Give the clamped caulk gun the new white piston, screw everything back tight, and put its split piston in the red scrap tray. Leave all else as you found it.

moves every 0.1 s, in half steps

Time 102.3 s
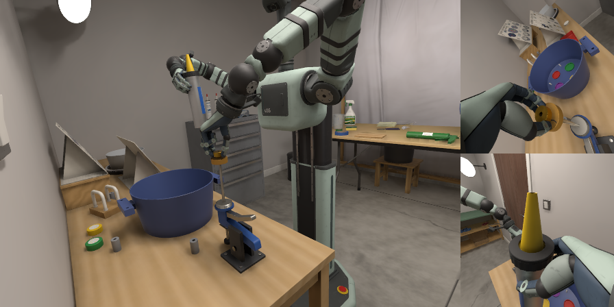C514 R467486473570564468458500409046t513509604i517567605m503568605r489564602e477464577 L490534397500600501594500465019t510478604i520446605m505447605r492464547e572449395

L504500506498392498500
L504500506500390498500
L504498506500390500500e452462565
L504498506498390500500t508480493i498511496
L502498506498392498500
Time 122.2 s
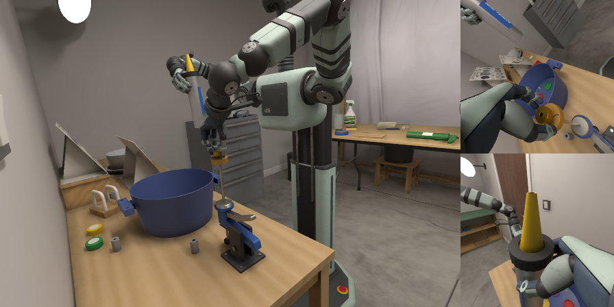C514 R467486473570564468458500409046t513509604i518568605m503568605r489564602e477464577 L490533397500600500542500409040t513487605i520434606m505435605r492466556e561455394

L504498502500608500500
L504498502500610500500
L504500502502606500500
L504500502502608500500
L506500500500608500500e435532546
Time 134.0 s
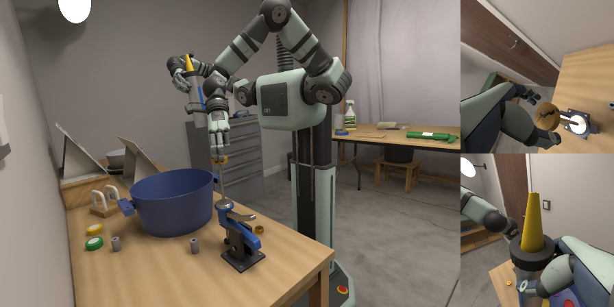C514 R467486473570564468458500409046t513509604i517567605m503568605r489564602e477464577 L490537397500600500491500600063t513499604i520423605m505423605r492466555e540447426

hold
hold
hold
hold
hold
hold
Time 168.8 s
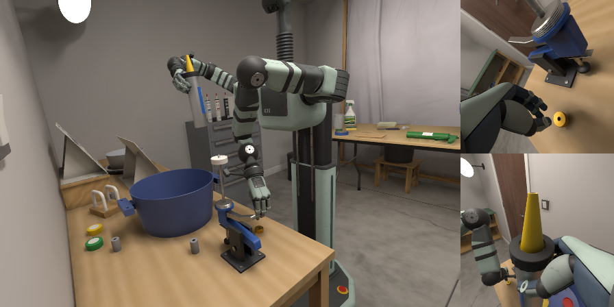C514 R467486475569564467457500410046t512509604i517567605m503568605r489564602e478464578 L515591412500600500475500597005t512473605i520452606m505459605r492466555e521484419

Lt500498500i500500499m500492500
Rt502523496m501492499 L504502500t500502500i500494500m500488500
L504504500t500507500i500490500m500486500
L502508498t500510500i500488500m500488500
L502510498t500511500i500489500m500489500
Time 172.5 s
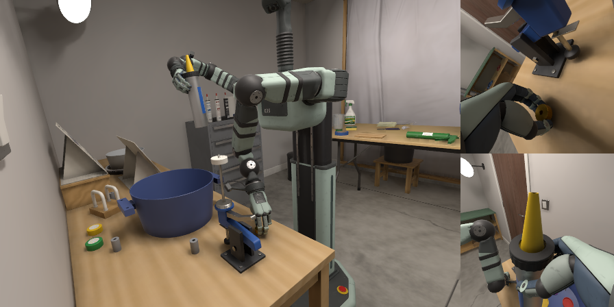C514 R467486475569564467457500410046t513509604i517568605m503568606r489564602e478464578 L515604412500600501475499597019t512477604i520444605m505446605r492466554e519496421

hold
Li498510497m500507497r500500498
Lt502484495i498511497r500500498
Lr500500498
Lt502483495r500500498
Lr500500498
Lm499508497r500500498
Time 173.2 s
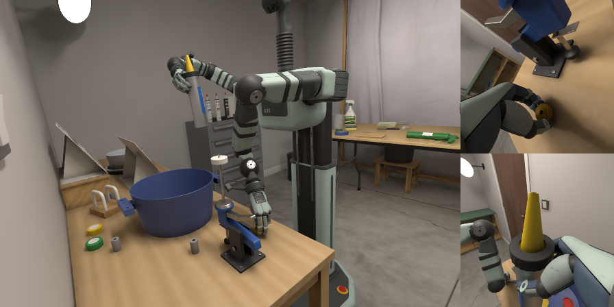C514 R467486475569564467457500410046t513509604i517568605m503568606r489564602e478464578 L515604412500600501475500597019t512476604i520444606m505446605r492466550e519496421

Lt502482494r500499498
Li499512497
Lt503481494r500499499
Li498512496r500499499
L502498500
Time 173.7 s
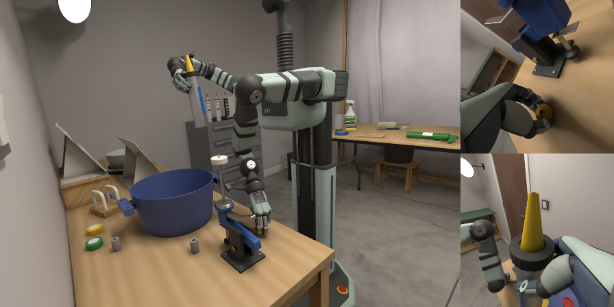C514 R467486475569564467457500410046t513509604i517568605m503568606r489564602e478464578 L515604412500600501475500597018t512476604i520444606m504447605r492465547e519496421

L502484500t503480493i498513496r500499499
L502468500
L502460500t502479493i498513496
L502460500
L502462500
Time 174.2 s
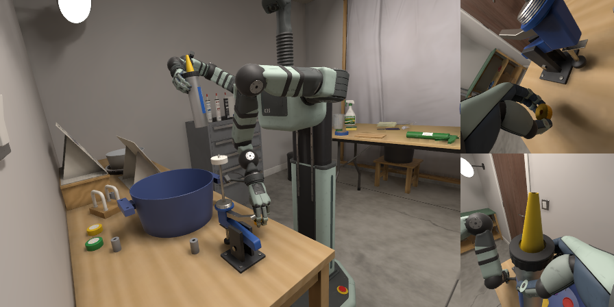C514 R467486475569564467457500410046t513509604i517568605m503568606r489564602e478464578 L515596412500600500475500597018t512476604i520444606m504447605r492464547e519489420

L502462500
Rt500523496i501488499m500491498r500497499 L502474500
hold
hold
hold
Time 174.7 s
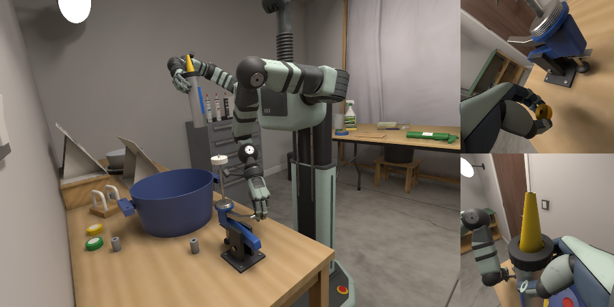C514 R467486475569564467457500410046t512509604i519567606m503568606r489564602e478464578 L515592412500600500475500597018t512476604i520444606m504447605r492464547e520485420

L504454500500494500500
L502408500500486502500
L502388500500484502500e536398504
L504388502500484500500e541400514
L502390502500486500500e547410509
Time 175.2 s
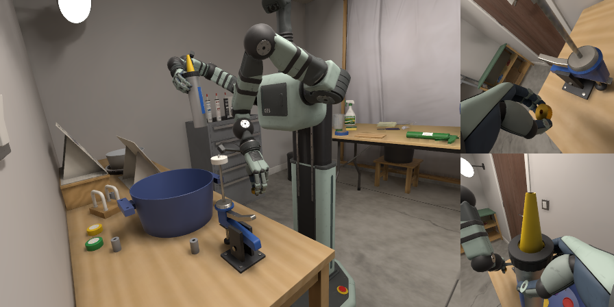C514 R467486475569564467457500410046t512509604i519567606m503568606r489564602e478464578 L515567412500600500464500593018t512476604i520444606m504447605r492464547e528465420

L502392500500486500500e553418509
L502390498500484500500e558416527
Rt502523496i499489498r500497500 L502392498500484500500e558424533
L498392496500482500500e554436533
L487396491500480500500e545448546
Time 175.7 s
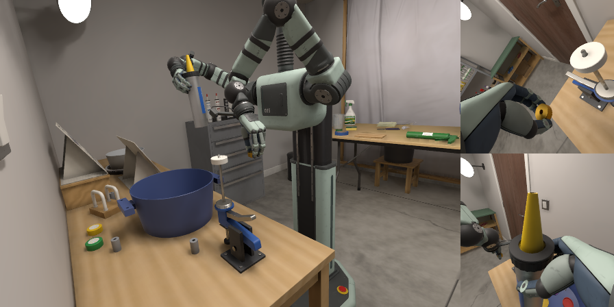C514 R467486475569564467457500410046t513509604i518567605m503568606r489564602e478464578 L514538411499600500450500587018t512476604i520444606m504447605r492464547e543443426

L463418476500482498500e513476549
L438444462500484498500e476506541
L423472452500486500500
L421488450500488500500
L433494458500490500500
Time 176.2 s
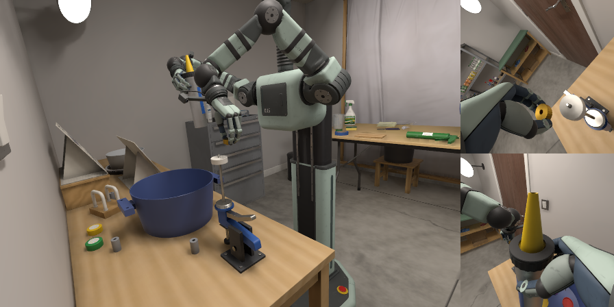C514 R467486475569564467457500410046t513509604i518567605m503568606r489564602e478464578 L496527401501600500439500579018t512476604i520444606m504447605r492464547e537446436

L450494469498492502500e448554509
L475496483498496502500e470536500
hold
hold
hold
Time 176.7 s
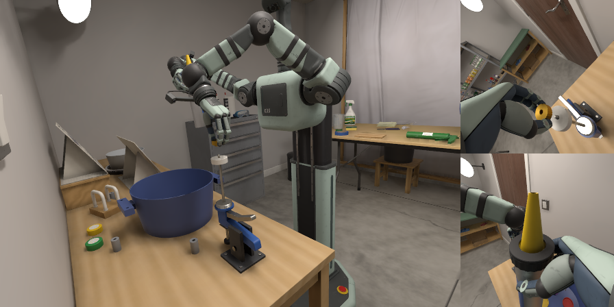C514 R467486475569564467457500410046t513509604i518567605m503568606r489564602e478464578 L491527398500600500437500577018t512476604i520444606m504447605r492464547e531452437

hold
hold
hold
L504500500t503480493i498514495
hold
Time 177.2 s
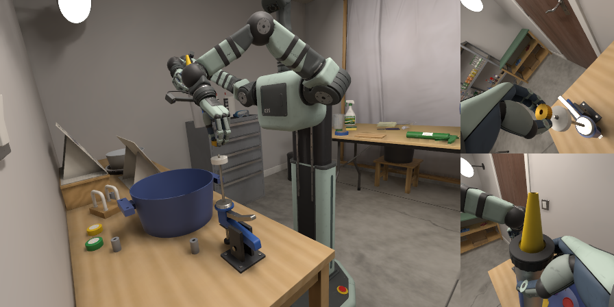C514 R467486475569564467457500410046t513509604i518567605m503568606r489564602e478464578 L491527398500600500437500577018t512476604i520444606m504447605r492464547e531452437

hold
hold
L504514500498498500500
L504526500496498498500
L504518500496500498500
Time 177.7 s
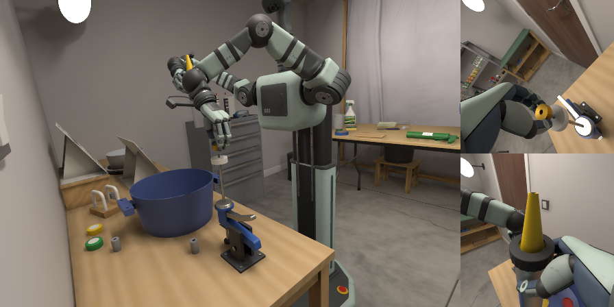C514 R467486475569564467457500410046t513509604i518567605m503568606r489564602e478464578 L491531398501600498436502577018t512476604i520445605m504447605r492464547e530454437

L504504498
hold
hold
hold
hold
L502502502
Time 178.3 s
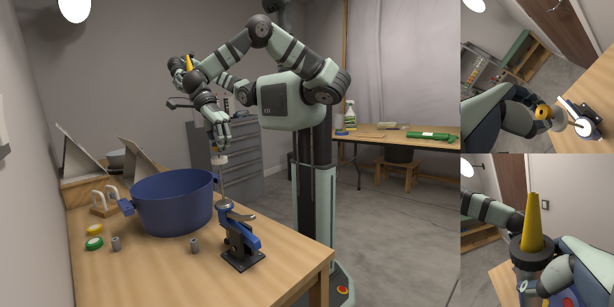C514 R467486475569564467457500410046t513509604i518567605m503568606r489564602e478464578 L491531398501600497436502577018t512476604i520445605m504447605r492464547e529454437

L502504504
L504506502
L504506500
L504508500
L504510500
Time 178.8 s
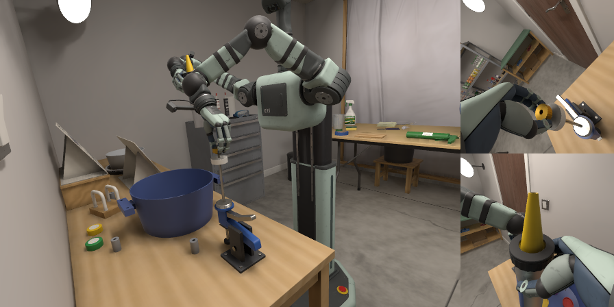C514 R467486475569564467457500410046t513509604i518567605m503568606r489564602e478464578 L490533398501600497436502577018t512476604i520445605m504447605r492464547e529455437

L504510500
L504510500
hold
L502502500
hold
hold
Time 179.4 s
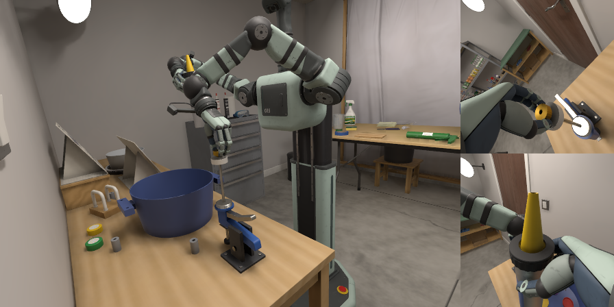C514 R467486475569564467457500410046t513509604i518567605m503568606r489564602e478464578 L491534398501600497436502577018t512476604i520444605m504447605r492464547e528456436

L502502496504546500500e529466488
L502500492506592500500
L502500494506610502500
L502502496504610502500
L500502498502612502500t505479493m501507497
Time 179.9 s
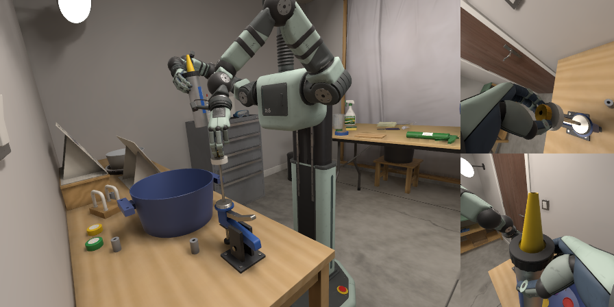C514 R467486475569564467457500410046t513509604i518567605m503568606r489564602e478464578 L491534397500600500514500599018t511477604i520445605m504448605r492464547e543443429

L500502500502610502500
L500502500502612502500
L502504502502612500500
L502504504500610500500
L502506504502612502500
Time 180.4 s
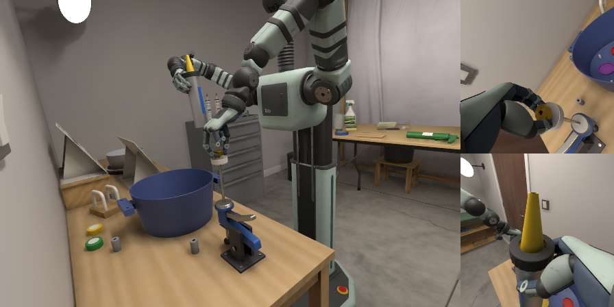C514 R467486475569564467457500410046t513509604i518567605m503568606r489564602e478464578 L491534396501600500592500540018t512477604i520445605m505447605r492464547e566439410

L502506506502614500500
L502506506502612500500
L504506506502612500500
L504506506502612500500
L504506504502610500500
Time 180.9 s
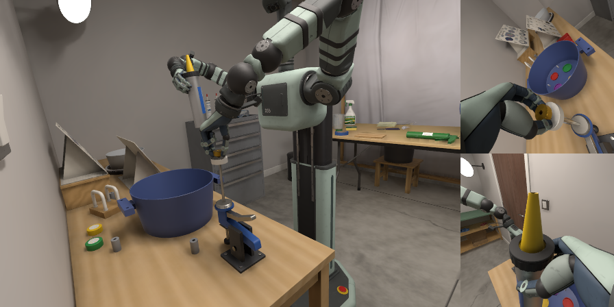C514 R467486475569564467457500410046t513509604i518567605m503568606r489564602e478464578 L490534396500600500582500443018t512477604i520445605m505447604r492464547e571450395

L506504504502610500500
L506504504500612500500
L508506502500612498500
L508504502500612498500
L508504500500612498500
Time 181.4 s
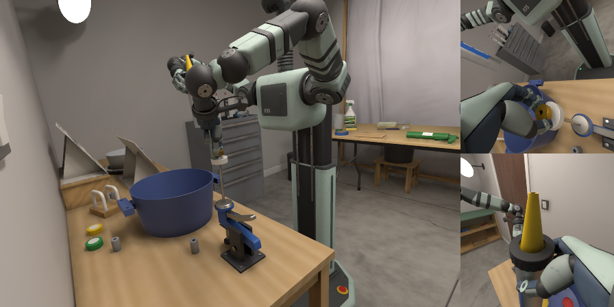C514 R467486475569564467457500410046t513509604i518567605m503568606r489564602e478464579 L490534397499600499493499400018t512477604i520445605m505447604r492464547e552460396

L508504500502612498500
L510504497500610498500
L510504495500610500500e433532546
L508504496500610500500
L508504496500610498500
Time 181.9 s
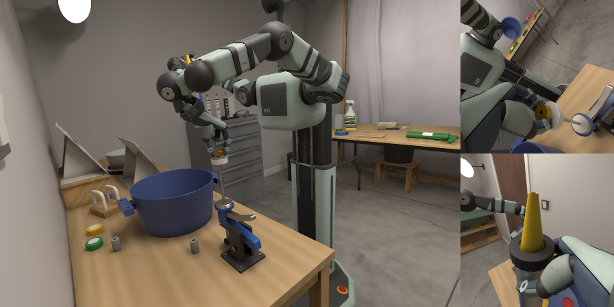C514 R467486476569564467457500410046t513509604i518567605m503568606r489564602e478464579 L490534397499600500411499454018t512477604i520445605m505447605r492464547e535468406

Rt502523496i498488498 L508504494500604498500
L508504494500566498500
hold
hold
hold
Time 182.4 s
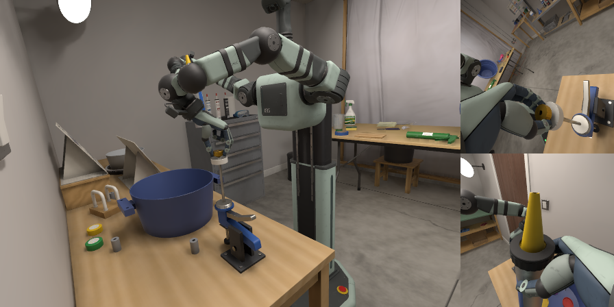C514 R467486476569564467457500410046t513509604i517567605m503568605r489564602e478464578 L491534397500600501400500492018t511477604i520445605m505447605r492464547e529469413

L506500494t504484495i498510497m500505498
L506498494498498500500t502494499i499503499m500502499
L506498494t501500500i500499500m500499500
L506498496498490498500t500501500
L504498496498450498500i500499500m500499500
